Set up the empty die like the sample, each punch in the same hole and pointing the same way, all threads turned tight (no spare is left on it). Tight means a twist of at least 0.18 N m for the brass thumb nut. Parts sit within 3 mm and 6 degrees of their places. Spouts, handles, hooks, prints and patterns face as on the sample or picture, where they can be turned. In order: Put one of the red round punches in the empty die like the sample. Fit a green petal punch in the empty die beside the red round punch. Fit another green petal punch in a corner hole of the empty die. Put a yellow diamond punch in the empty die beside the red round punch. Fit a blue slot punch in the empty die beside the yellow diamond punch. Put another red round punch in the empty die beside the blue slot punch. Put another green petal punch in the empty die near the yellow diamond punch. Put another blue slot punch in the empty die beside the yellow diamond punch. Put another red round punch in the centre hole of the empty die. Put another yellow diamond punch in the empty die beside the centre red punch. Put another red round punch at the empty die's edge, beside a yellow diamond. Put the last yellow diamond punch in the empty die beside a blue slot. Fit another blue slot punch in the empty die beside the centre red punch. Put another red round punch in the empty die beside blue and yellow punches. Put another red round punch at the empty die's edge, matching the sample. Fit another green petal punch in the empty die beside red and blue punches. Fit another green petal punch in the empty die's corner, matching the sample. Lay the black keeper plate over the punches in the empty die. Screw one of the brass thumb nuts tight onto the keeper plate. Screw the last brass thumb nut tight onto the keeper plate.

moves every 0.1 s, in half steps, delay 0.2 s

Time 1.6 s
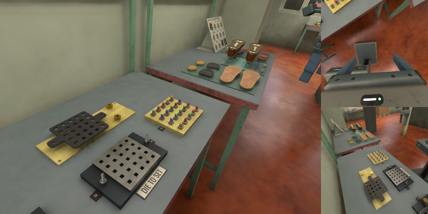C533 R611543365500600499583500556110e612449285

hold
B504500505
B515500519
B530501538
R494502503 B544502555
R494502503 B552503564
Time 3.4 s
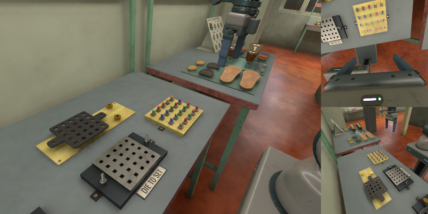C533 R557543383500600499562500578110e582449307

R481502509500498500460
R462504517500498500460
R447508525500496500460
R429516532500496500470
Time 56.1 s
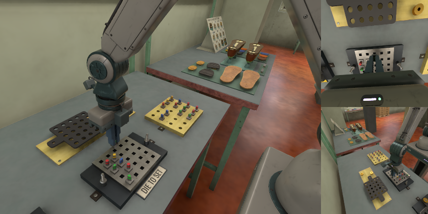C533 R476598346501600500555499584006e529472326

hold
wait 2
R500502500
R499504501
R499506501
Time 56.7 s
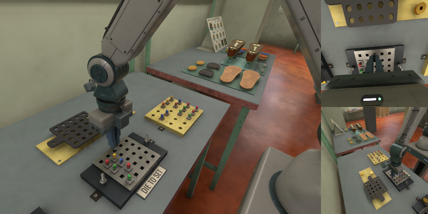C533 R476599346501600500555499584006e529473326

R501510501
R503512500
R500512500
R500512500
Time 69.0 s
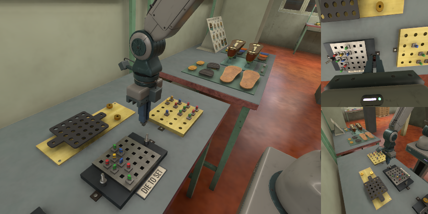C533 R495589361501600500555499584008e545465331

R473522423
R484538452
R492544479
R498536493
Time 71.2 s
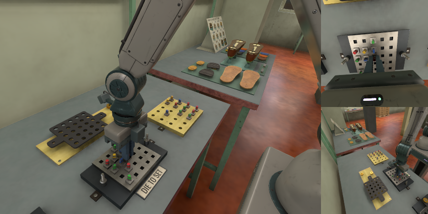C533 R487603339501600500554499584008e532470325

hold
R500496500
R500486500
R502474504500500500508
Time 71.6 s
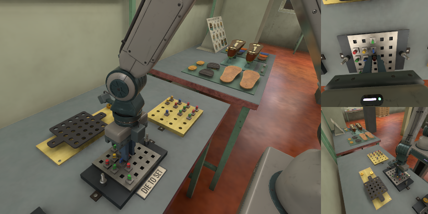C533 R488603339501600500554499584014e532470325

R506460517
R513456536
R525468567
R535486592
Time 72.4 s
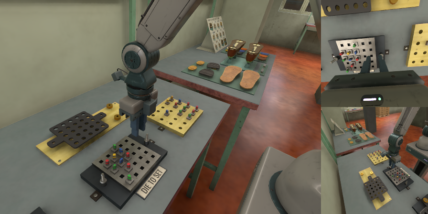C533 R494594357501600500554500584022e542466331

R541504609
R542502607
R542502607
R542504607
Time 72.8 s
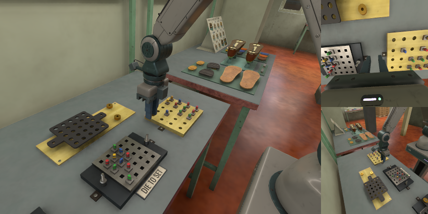C533 R503594380501600500554500584022e546469343

R539504607
R539506605
R538512598
R534522584
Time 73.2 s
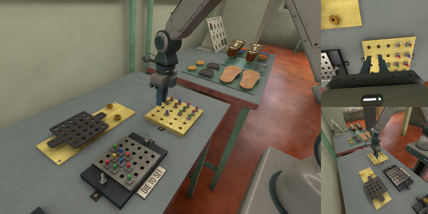C533 R512595402501600500554500584022e551475354

R522538559
R513544533
R505538513
R500526503
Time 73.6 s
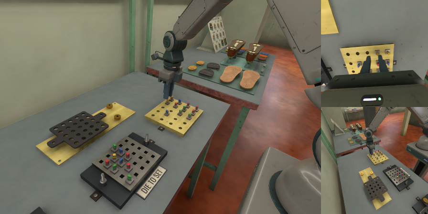C533 R519600420501600499554500584022e554483364

hold
hold
hold
hold
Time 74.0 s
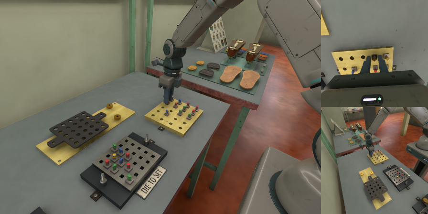C533 R519606421501600500554500584022e553487367

R500500500500500500478
hold
hold
hold
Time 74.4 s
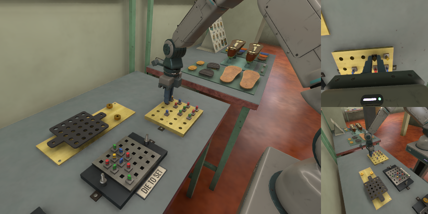C533 R519606421501600500554500584011e553487367

R500498500
R500488500
R500472500
R500454497
R497440489
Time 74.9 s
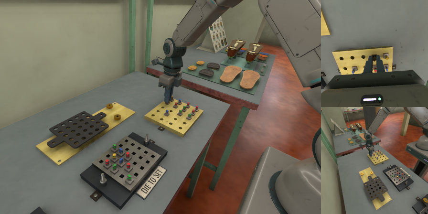C533 R519604421501600500554500584010e553486367

R490436464e516454463
R481442436
R474466410
R466488398
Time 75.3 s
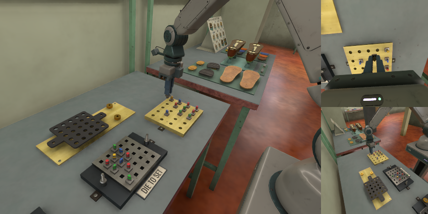C533 R518592416501600500554499584010e555479361

R465498394
R468498394
R469500392
R468500394
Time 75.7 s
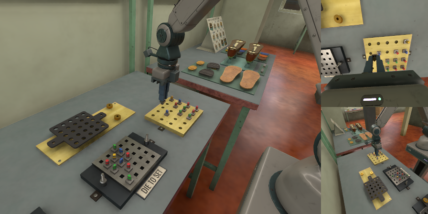C533 R511589395501600500554499584010e554470350

R466500395
R468500394
R468500394
R468500394
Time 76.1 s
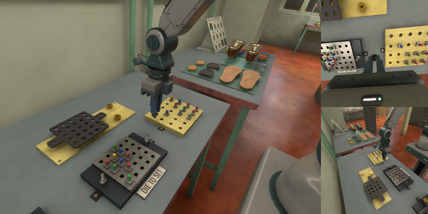C533 R504589373501600500555499584010e550465339

R468498394
R469502395
R471510402
R476520417
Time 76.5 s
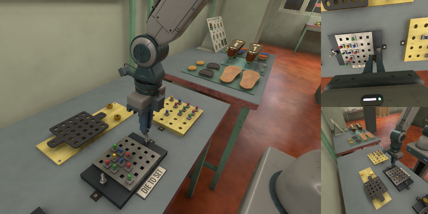C533 R497589351501600500555499584010e547462328

R484536447
R492542473
R497538492
R500524497
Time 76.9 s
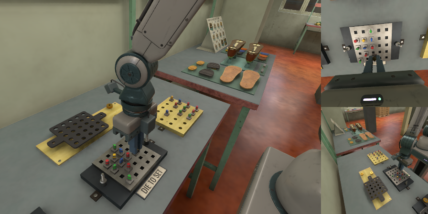C533 R493595336501600500555499584010e541463322

R500512500
R500502500
hold
hold
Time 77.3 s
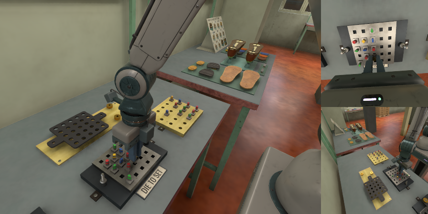C533 R493599335501600500554499584010e537466323

R500500500
R500502500
R500504500
R500508500
R500510500
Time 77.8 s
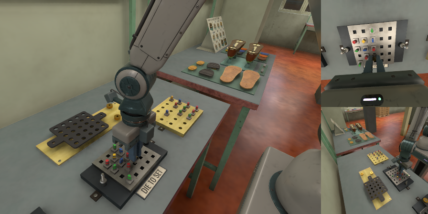C533 R493599335501600500554499584010e537466323

R500512500
R500512500
R500512500
hold
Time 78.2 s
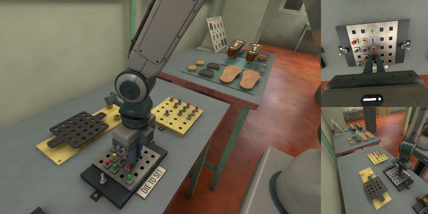C533 R493602335501600500554499584010e535467323

hold
hold
R500500500500500500510
R500500500500500500507
hold
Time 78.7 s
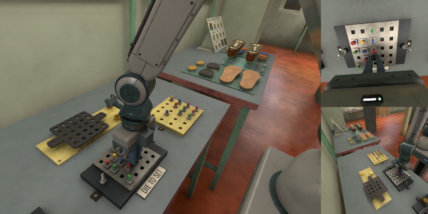C533 R493603335501600500554499584010e534468324

hold
R501494501
R501484501
R505470507500500500505
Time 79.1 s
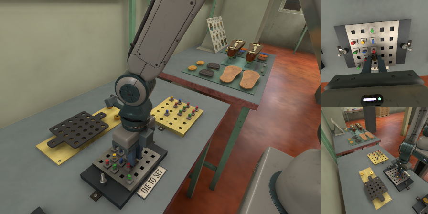C533 R493603335501600500554499584017e534468324

R512456517
R528458537
R548474560
R561490581
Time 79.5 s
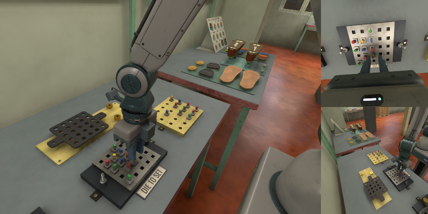C533 R494597337501600500554499584022e539465323

R567498589
R569502591
R569504591
R569504591
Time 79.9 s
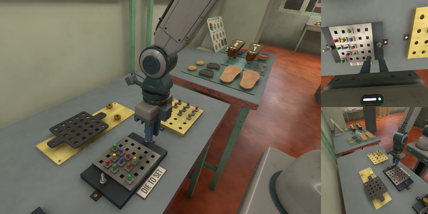C533 R505594352501600500554500584022e548462329

R569504591
R569504591
R569502591
R570502589
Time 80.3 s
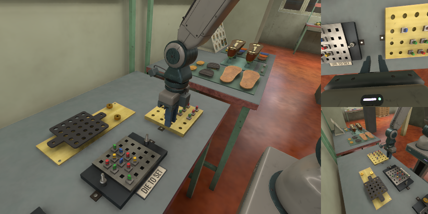C533 R520594371501600500554500584022e555463338

R570504589
R567508587
R561516581
R549528565
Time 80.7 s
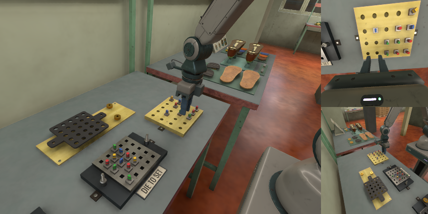C533 R535595389501600500554500584022e563465347

R531542540
R515544519
R505534507
R501520501
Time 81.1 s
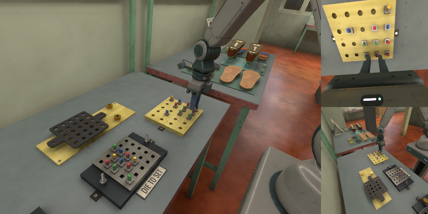C533 R545601403501600499554500584022e568471357

R500508500
hold
hold
hold
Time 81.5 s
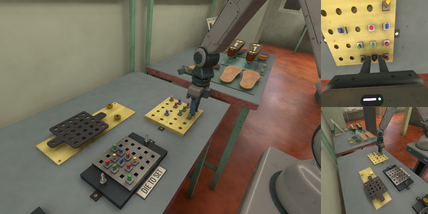C533 R546606404501600500554500584022e567474360

R500500500500500500478
hold
hold
hold
R500494500
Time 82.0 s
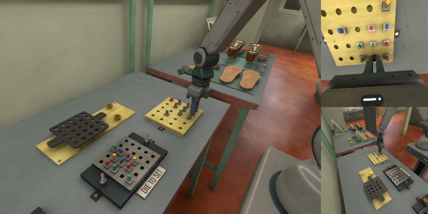C533 R546606404501600500554500584008e567474360

R500484500
R500470497
R500452497
R491440486
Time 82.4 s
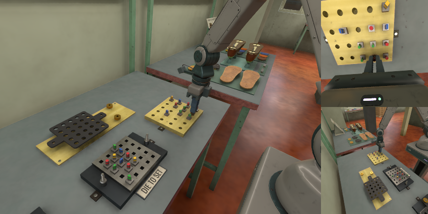C533 R546604404501600500554500584008e567473360

R477434465
R461448439
R447470421
R441490413
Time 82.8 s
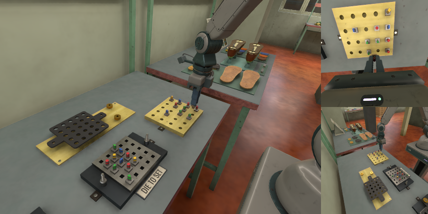C533 R543591399501600500554499584008e569466351

R440498409
R441500407
R441500407
R441500410e480492465
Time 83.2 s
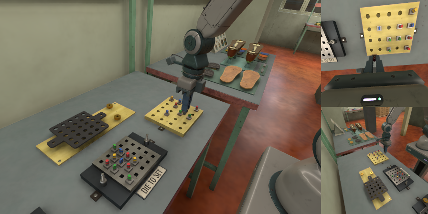C533 R530589381501600500554499584008e564461340

R441500410499500501500
R441500410
R441500407
R440500409
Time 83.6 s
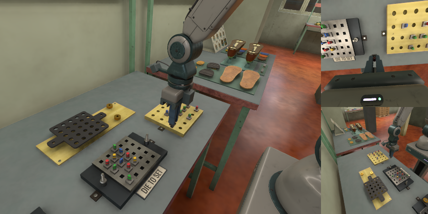C533 R518589362501600500555499584008e559459332

R440500409
R444504413
R449514420
R461526439
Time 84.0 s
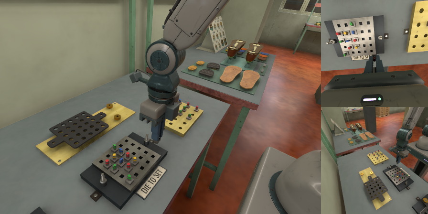C533 R506589343501600500554499584008e553459324

R476540464
R490542485
R497532494
R501518499
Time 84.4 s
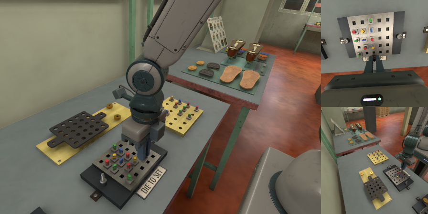C533 R498596332501600500554499584008e544462321

hold
hold
hold
R499500501
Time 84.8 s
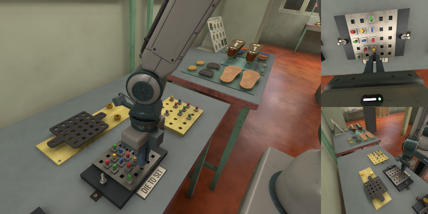C533 R498599332501600500554500584008e540464322

R499502501
R500506500
R500510500
R500512500
R500512500
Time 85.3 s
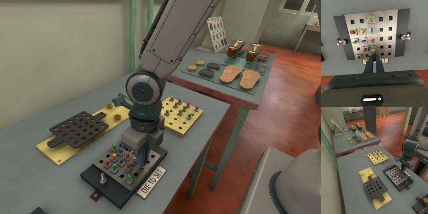C533 R498600332501600500554500584008e539464322

R500512500
R500510500
hold
hold
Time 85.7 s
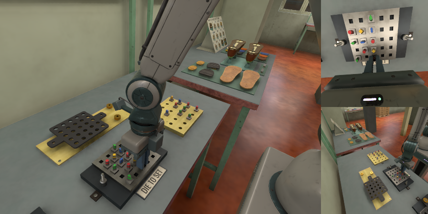C533 R498603332501600500554500584008e537466323

R500500500500500500510
R500500500500500500506
hold
R501490501
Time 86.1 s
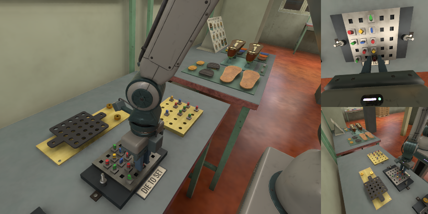C533 R498603332501600500554499584016e537466323

R501478501500500500508
R503464511
R508454527
R515462557
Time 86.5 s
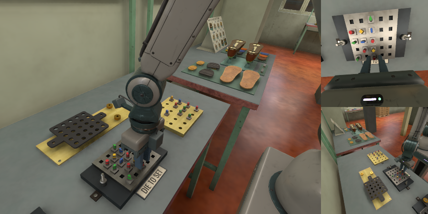C533 R498600332501600500554499584022e539465323

R523480587
R528494605
R528500611
R531502611
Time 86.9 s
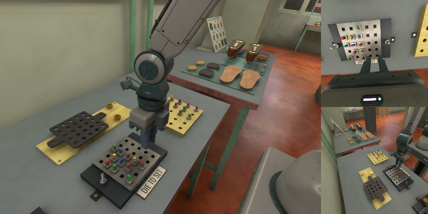C533 R502594346501600500554500584022e546462326

R530504612
R530504612
R530502612
R530502612
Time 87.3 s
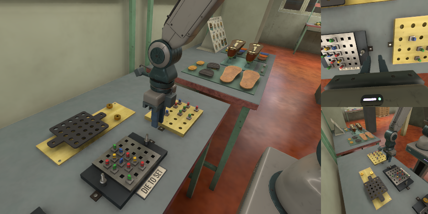C533 R508594369501600500554500584022e550465337

R528504611
R528504611
R531502611
R531502611
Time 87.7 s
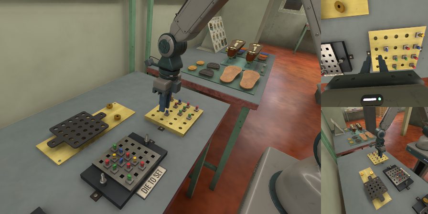C533 R514595392501600499554500584022e554470349

R531504611
R528510605e521546557
R525516597
R520530573
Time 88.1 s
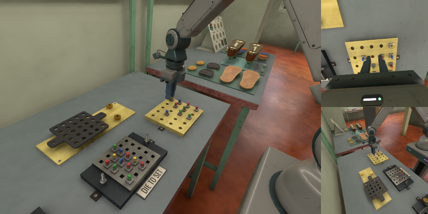C533 R521595415501600499554500584022e558477361

R510544545
R504544520
R502532507
R500516500
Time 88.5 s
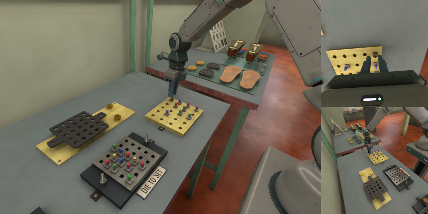C533 R524603429501600499554500584022e560487371

hold
hold
hold
R500500500500500500478
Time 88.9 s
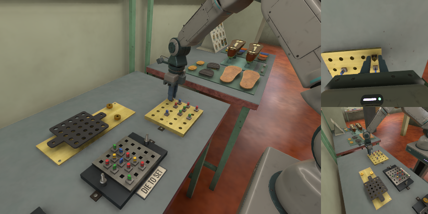C533 R524606429501600500554500584022e559490372

hold
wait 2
R501496499
R501486499
R500470500
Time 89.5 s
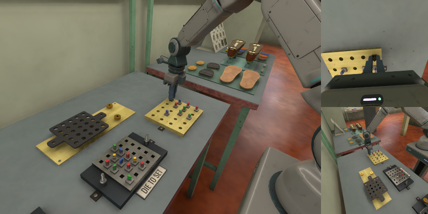C533 R524606429501600500554500584010e559490372

R499452499
R494440486
R482436461
R469446436
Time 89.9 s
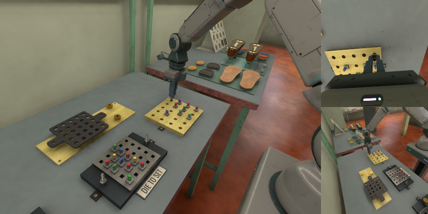C533 R524600429501600500554500584010e560487370

R459468415
R454488403
R451498400
R451500400
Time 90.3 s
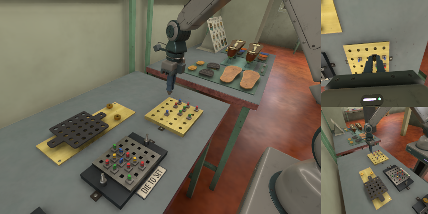C533 R519589417501600500554500584010e559477361

R451500400
R452500399
R452500399
R452500399
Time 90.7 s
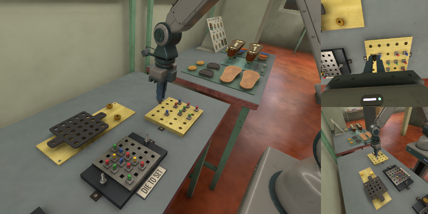C533 R508589396501600500554500584010e554471350

R454498400
R454500400
R451500400
R452504401
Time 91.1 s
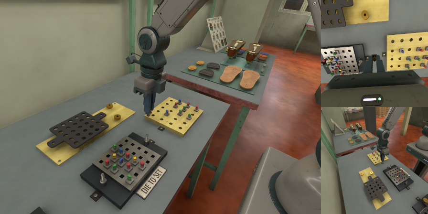C533 R498589375501600500554499584010e548467340

R456510410
R465520426
R478536453
R489544476
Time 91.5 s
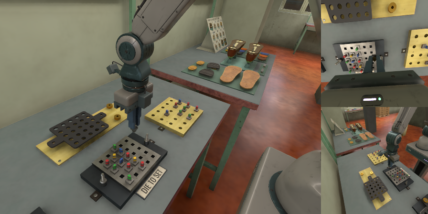C533 R489590355501600500554499584010e542466332

R497536492
R500522497
R500510500
hold
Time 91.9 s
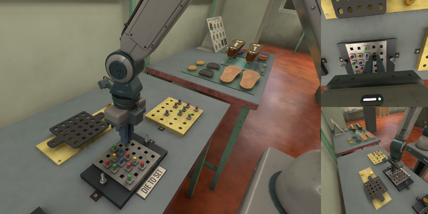C533 R485598348501600500554499584010e536470331

hold
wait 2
R500502500
R500504500
R500508500
